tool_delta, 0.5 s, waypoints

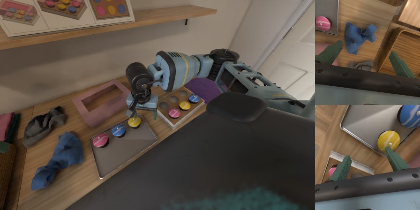R -57 400 271, 0 100 0, -99 0 13, 80. L -416 253 47, 0 100 0, -81 0 -58, 110. Base. Head -35 50. Camera 510, 0 77 64, 100 0 0

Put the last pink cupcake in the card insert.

R599664503500500504500 L500500500 B500500500
